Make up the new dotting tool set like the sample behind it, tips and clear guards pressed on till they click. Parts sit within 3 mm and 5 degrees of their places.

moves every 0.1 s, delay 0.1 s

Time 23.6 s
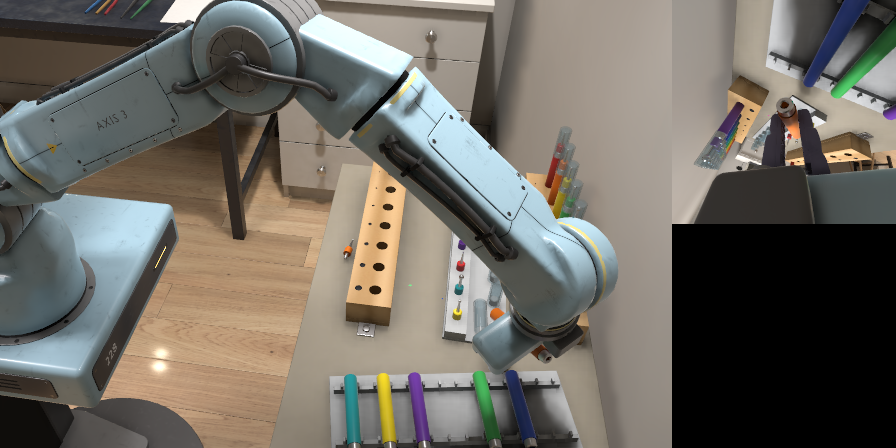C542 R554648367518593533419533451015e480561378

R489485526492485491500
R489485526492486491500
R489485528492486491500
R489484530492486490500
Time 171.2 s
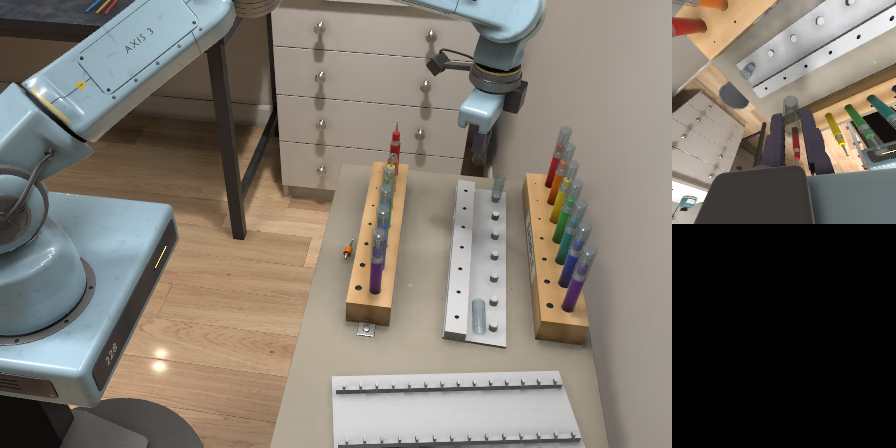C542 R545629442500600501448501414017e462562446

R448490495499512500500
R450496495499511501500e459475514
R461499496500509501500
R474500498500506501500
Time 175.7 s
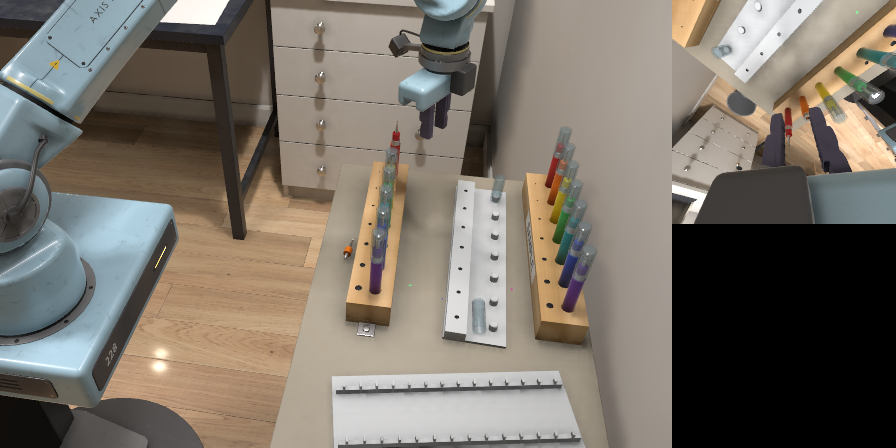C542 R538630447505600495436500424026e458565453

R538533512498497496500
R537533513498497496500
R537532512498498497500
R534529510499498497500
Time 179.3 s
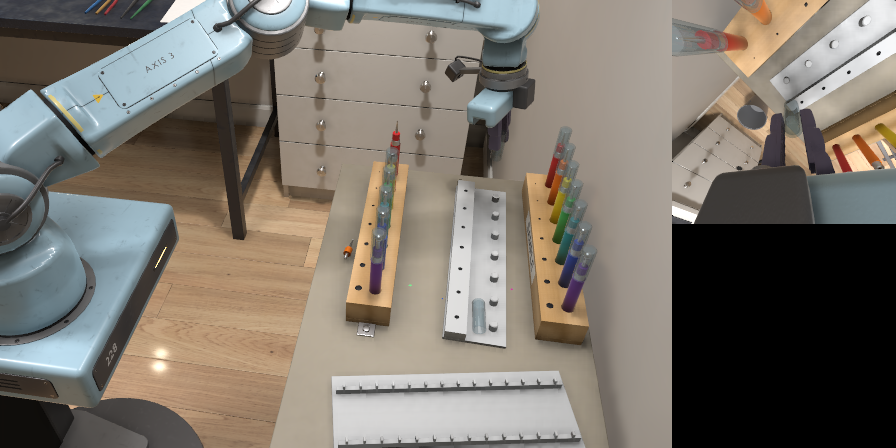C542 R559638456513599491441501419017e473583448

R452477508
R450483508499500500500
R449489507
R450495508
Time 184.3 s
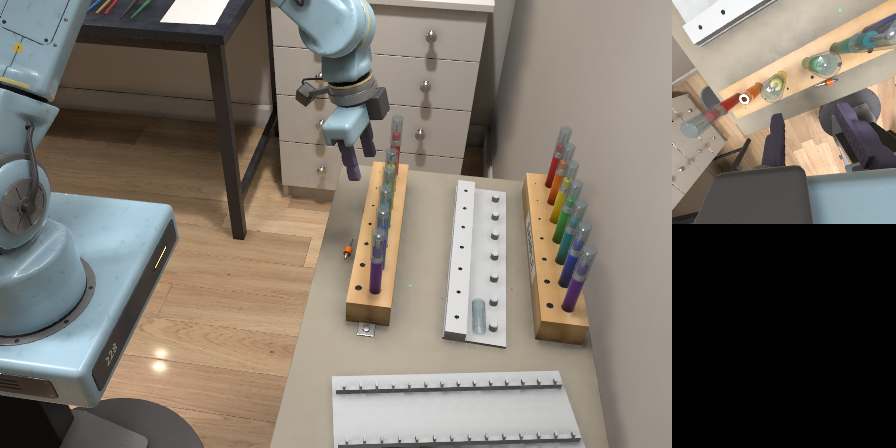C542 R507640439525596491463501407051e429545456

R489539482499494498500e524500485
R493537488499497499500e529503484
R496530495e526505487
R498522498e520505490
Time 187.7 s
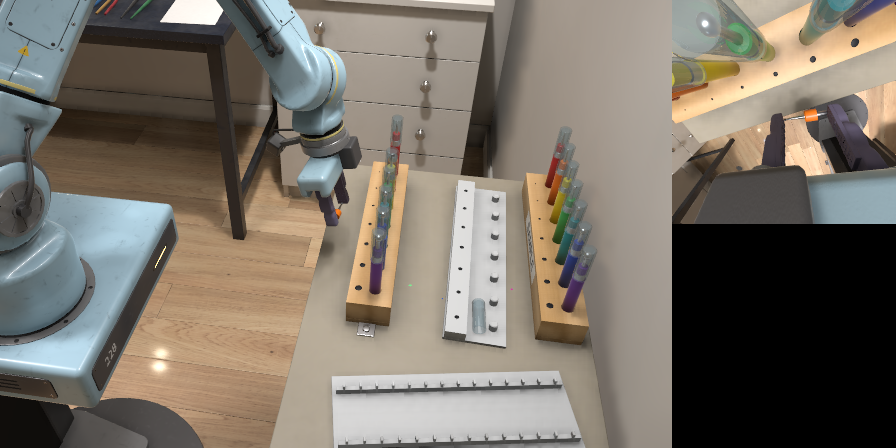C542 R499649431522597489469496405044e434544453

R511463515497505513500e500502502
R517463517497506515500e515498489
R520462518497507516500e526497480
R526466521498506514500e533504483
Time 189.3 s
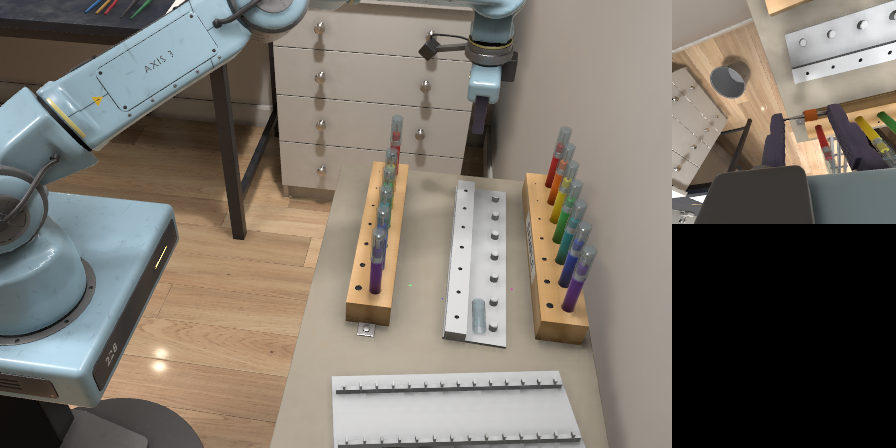C542 R554637466503600499478500402044e474579444

R498535487501499501500e499504504
R493533485500499502500
R493532485500499502500
R494528486500499502500
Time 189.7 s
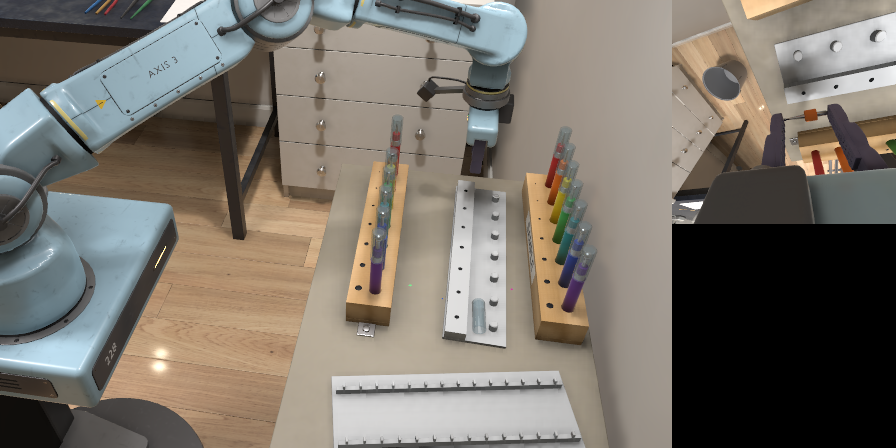C542 R553652461502600501480501402044e475583445

R495522489
R496517494499500501500
R498513498
R500510500
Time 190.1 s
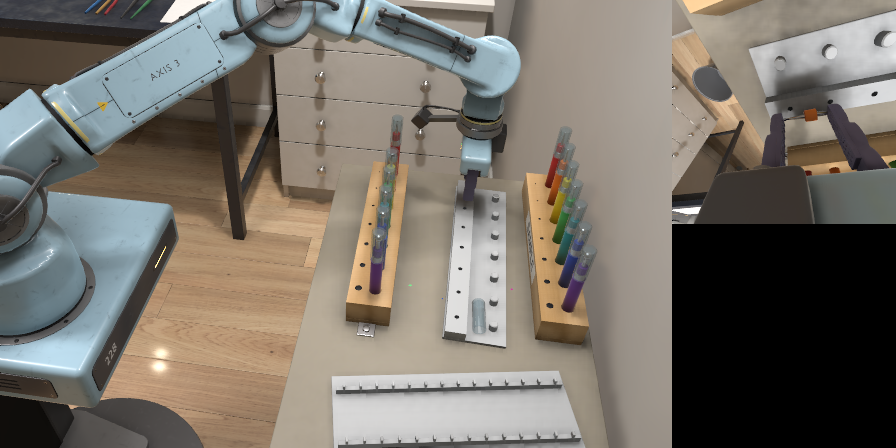C542 R551661457500600500481500402044e476584445

R500508500
R500504500
hold
hold
R500501501500500500510
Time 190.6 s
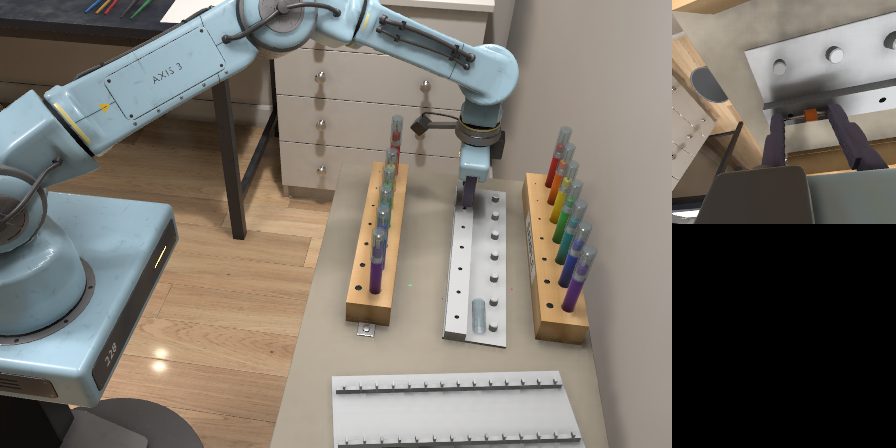C542 R551664457500600500481500402044e476586445

R501501502500500500509
R501500502
hold
hold
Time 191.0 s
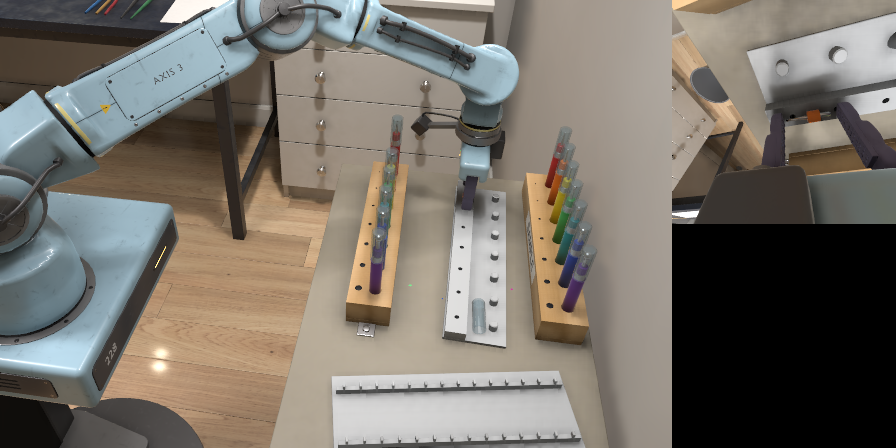C542 R552664457500600499481499402053e476586445

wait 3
R500490500
R500479501
R500469500500499500500
R500464500500497500464
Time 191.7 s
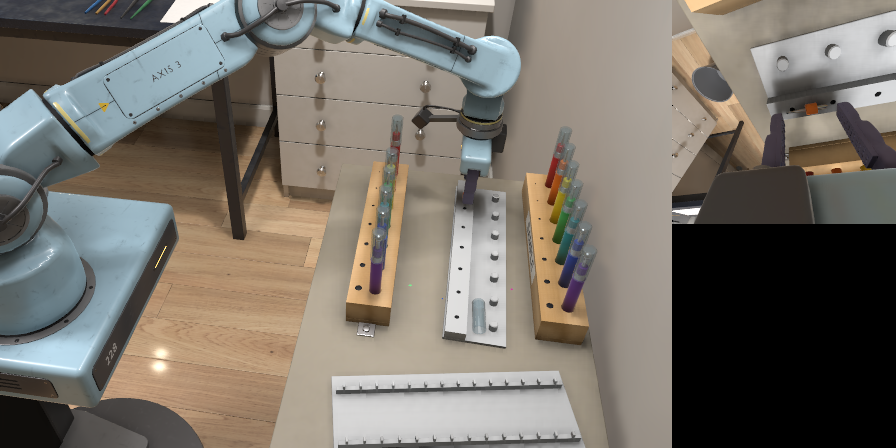C542 R552659458500600500481500402053e476584445

R500462498499492501500
R499465498499486502500
R499472498499483502500
R498479497499482501500
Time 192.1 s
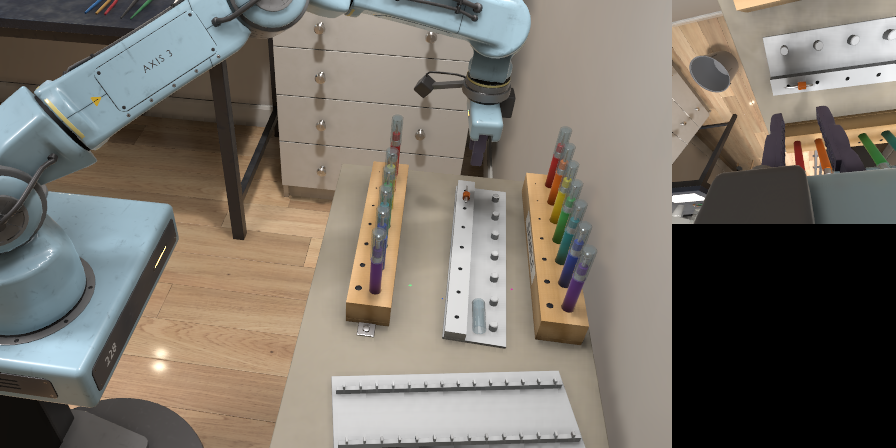C542 R551642457498600499496499400019e474575441

R498486497499482501500
R498492497499482502500
R499498498499482502500
R499503498499482501500e500501500
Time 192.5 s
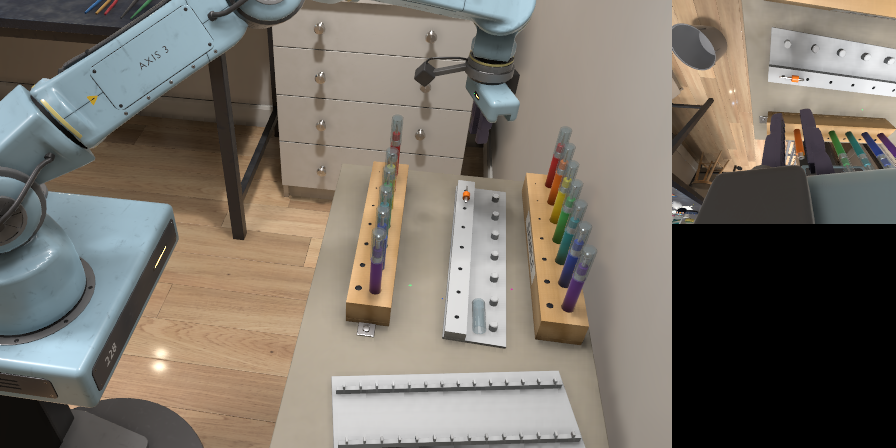C542 R551637456497600497521497402017e474573440

R499507498499482501500
R498510497499482502500
R498512497499483502500
R498513497499483501500
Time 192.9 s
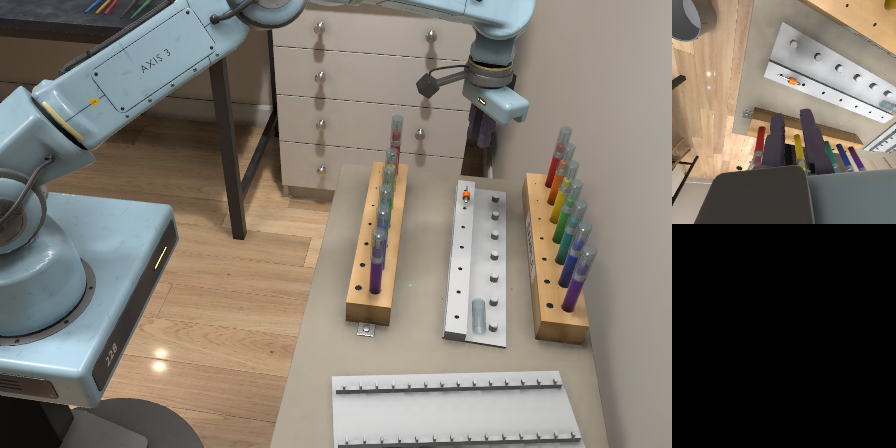C542 R550639455496600494547497412017e474574439

R499513498499482501500
R499512497499482502500
R499513497499482502500
R499513497500482501500
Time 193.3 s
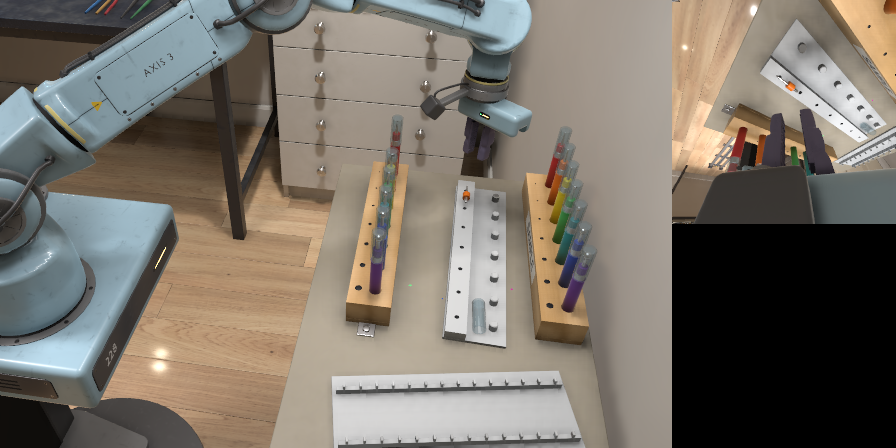C542 R549645454495600492569497427017e475575439

R498513498500482501500
R498513498499482501500
R499513497499483501500
R499513497499483502500
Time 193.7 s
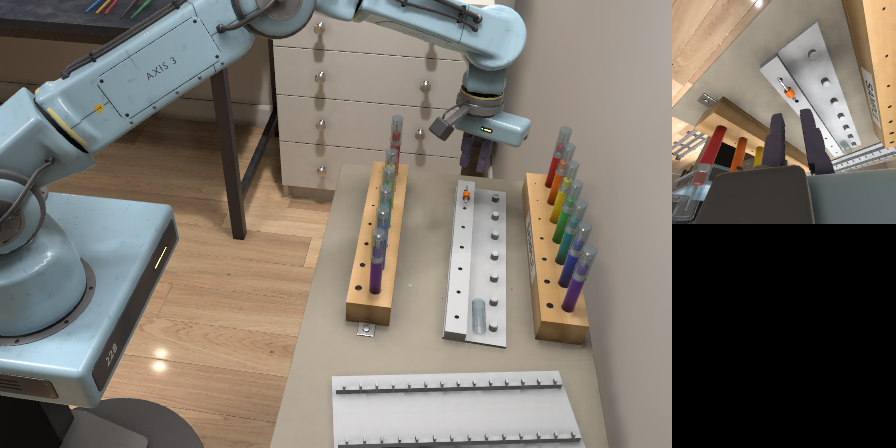C542 R549651453496599489586498449017e476575438

R499512497499483502500
R499512498499484501500
R499509498499487500500
R499506499500492500500e499500503
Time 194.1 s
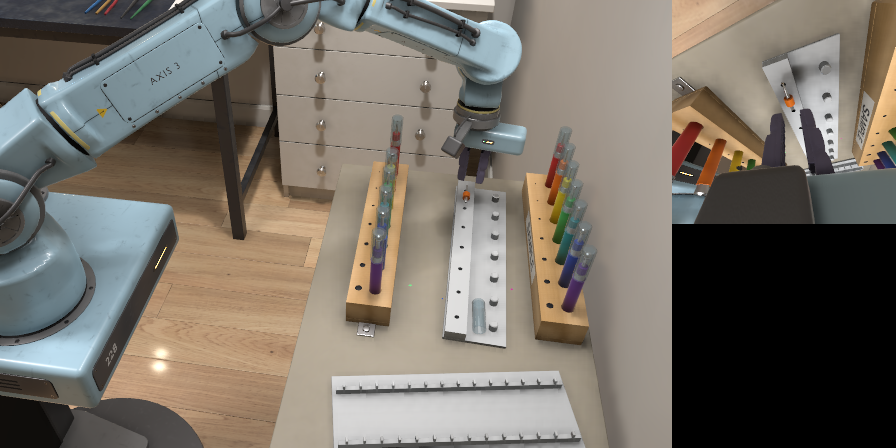C542 R548656451497599487596500473017e477577437

R499503500500496501500
R500501500
hold
hold
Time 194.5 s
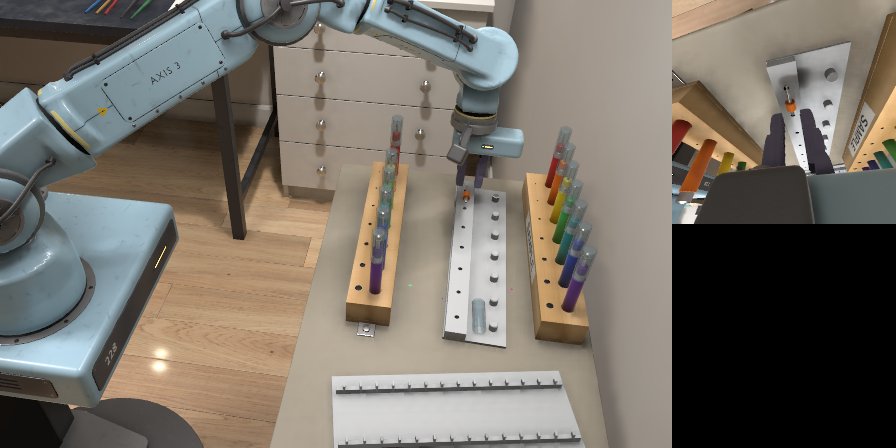C542 R548658451497599486598501481017e477577438

R500507501
R500513501500501500500
R500515500
R500512500
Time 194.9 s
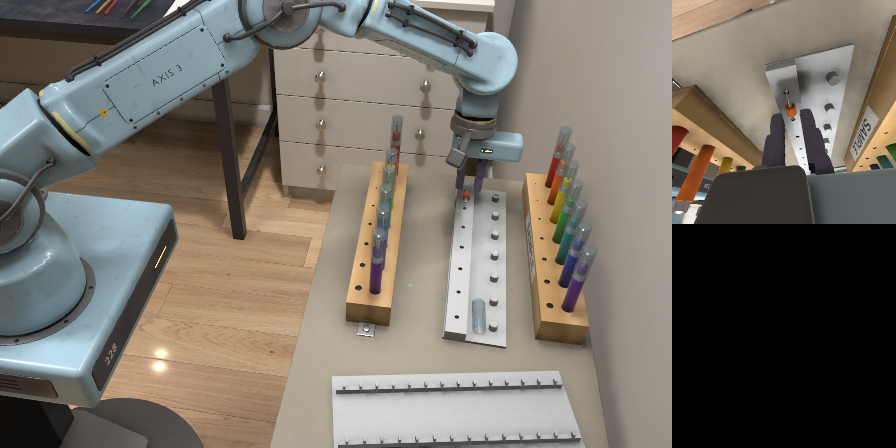C542 R548662451497599486598501480017e478580438

R501507500
hold
hold
R500500500500500499483
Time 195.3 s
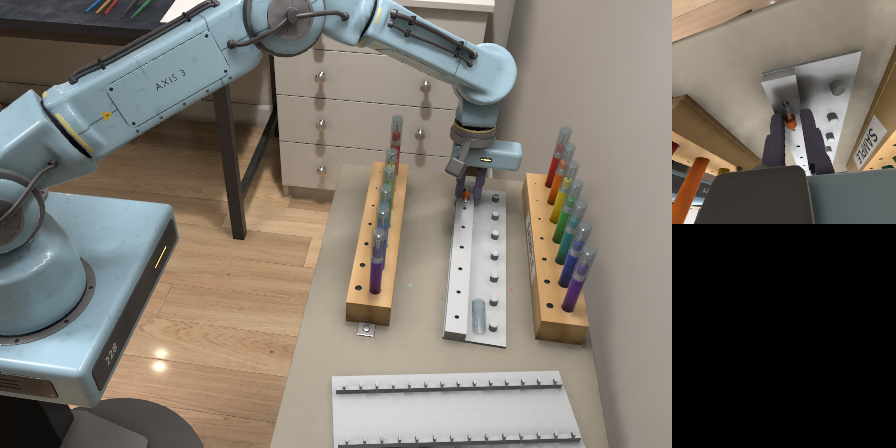C542 R548664451497599486598501480017e478581438

hold
hold
hold
hold
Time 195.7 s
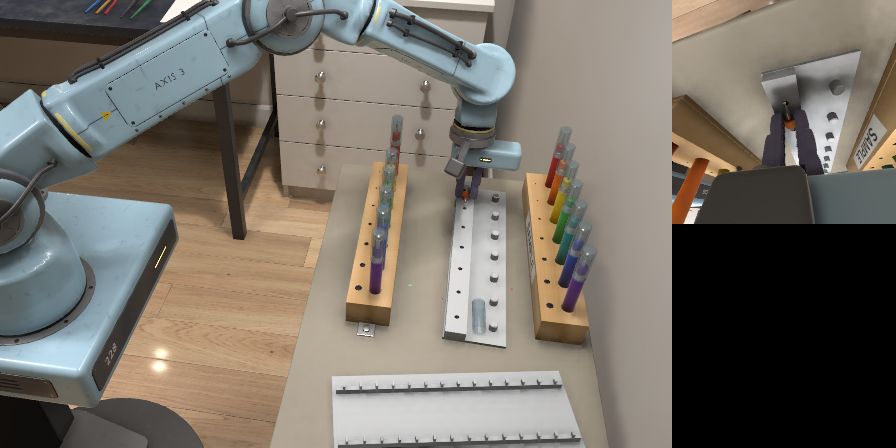C542 R548664451497599486598500480011e478581438

hold
R500490500
R500478500
R499467501501501498500
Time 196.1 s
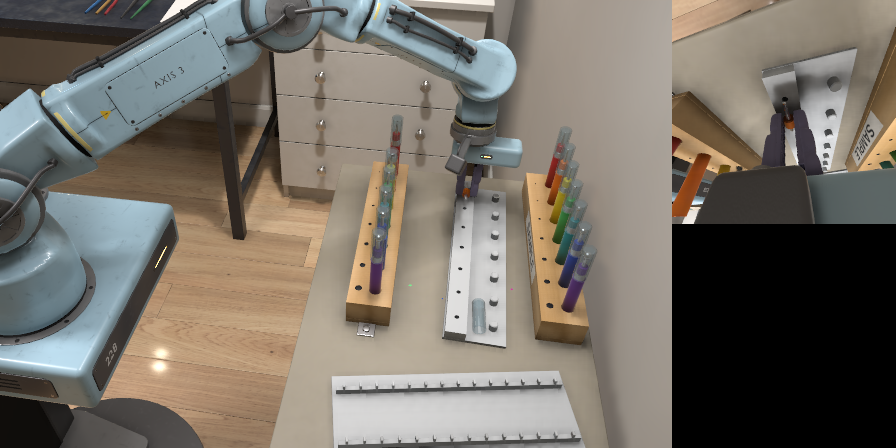C542 R548659451498599486598500480011e477578438

R497462501503504496500
R494459501506507492500
R492460501508509489500
R492462502508510487500
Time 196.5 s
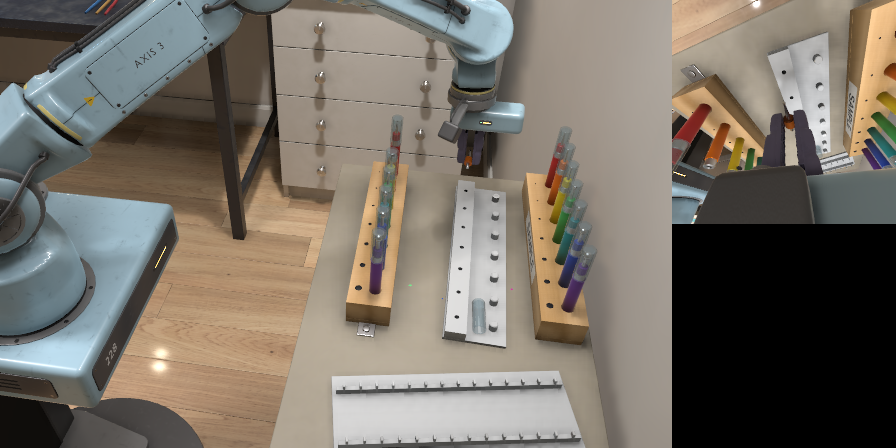C542 R546643451508599494595490470011e469561435

R492466502508511487500e471463498
R492472502509511488500e471468498
R492477502509511488500e474472497
R492484501508511488500e476476496
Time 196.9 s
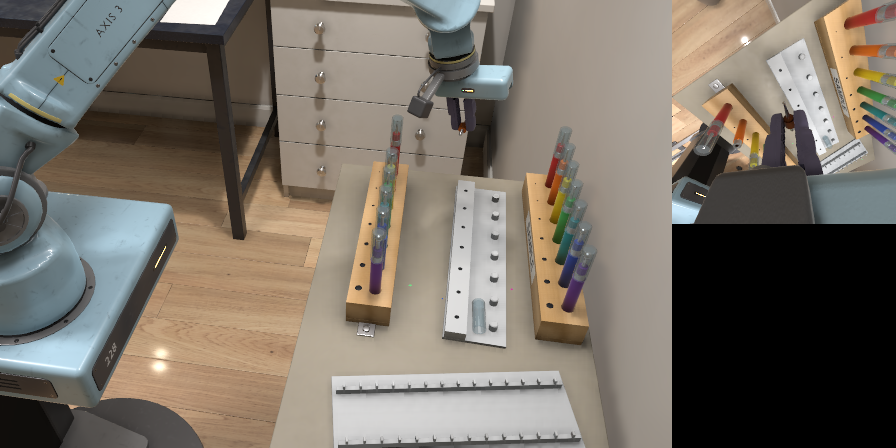C542 R543631452525597503587479455011e460550434

R492488501508511487500e476479497
R492491501508510487500e478483499
R492494501509510487500
R492496501509511487500
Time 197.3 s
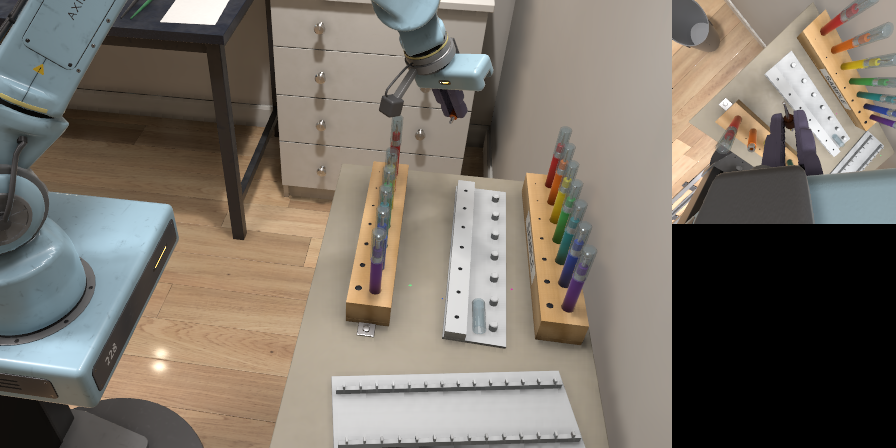C542 R539626452544589509573470439011e450540433

R491498501509511487500
R492499501508510487500
R492501500508510488500
R492502500509511488500
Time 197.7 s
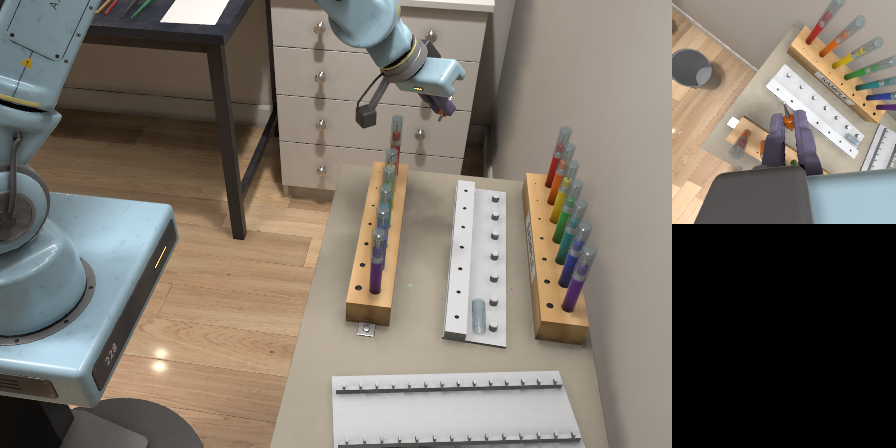C542 R536625452562577511555466424011e442536433

R492503500509511487500
R491503500508510487500
R491503500508510487500
R491504500509511487500
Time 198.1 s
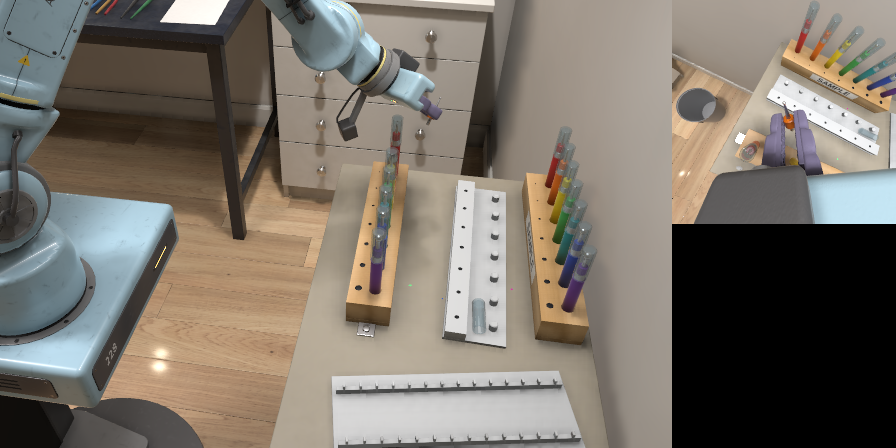C542 R532627452577563509535468412011e439535435

R491504500509511487500
R491504499508510488500
R491504499508510488500
R491504499509511487500
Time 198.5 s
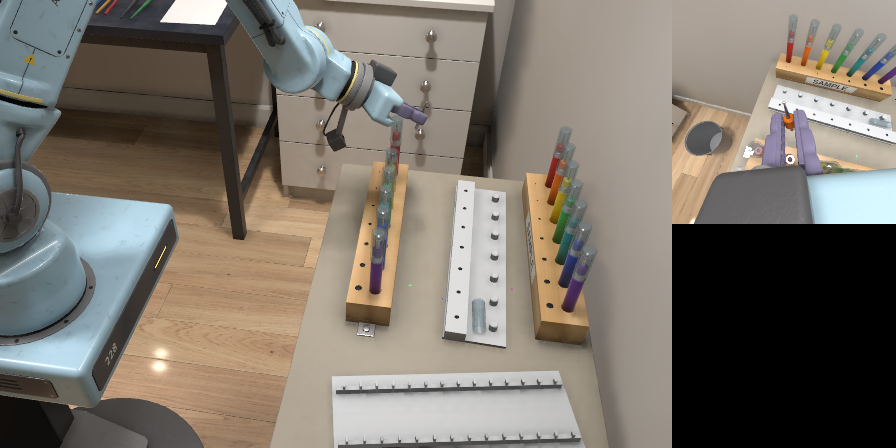C542 R528628452589546502515475404011e438537440

R490504499509511487500
R490504498508511487500
R490504498508511487500
R490506499509510488500
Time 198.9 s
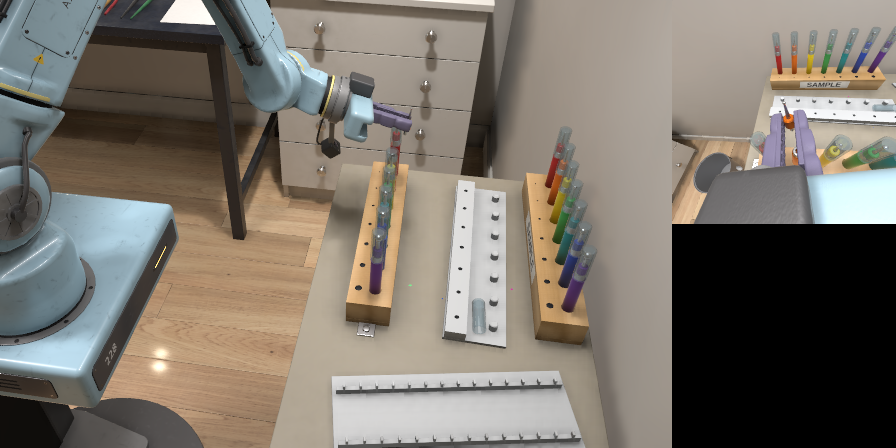C542 R523630451596528491494487401011e437543449

R491508498508510489500
R494512499506508492500
R496515500503504495500
R498510499501502498500
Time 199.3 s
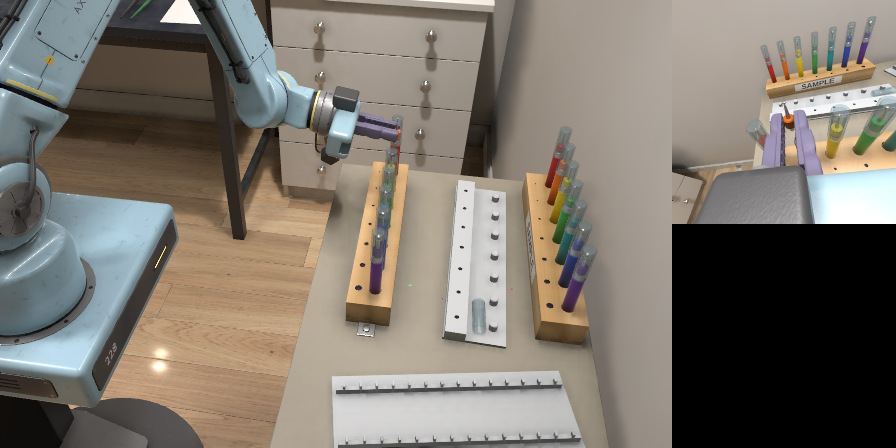C542 R520635450597514481480500402011e436554462

hold
R500500500
hold
hold
R500501497
